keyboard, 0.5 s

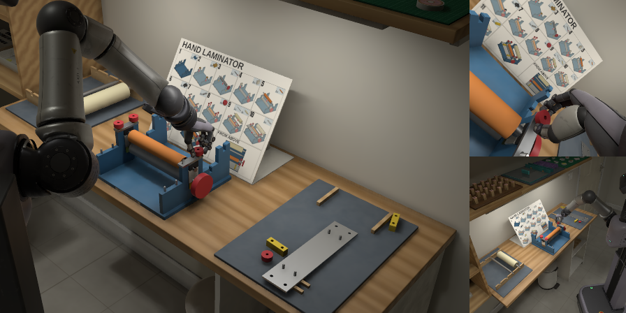R -73 781 1246, 0 100 -1, 73 1 68, 19, tips 12 24 104, 20 55 105, 4 55 105, -9 36 47. Base. Camera 1779, 1 54 84, 100 -2 0

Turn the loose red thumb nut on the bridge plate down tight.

> r1 e1 x14 thumb -1 -8 4 index 0 3 2 middle 1 4 2
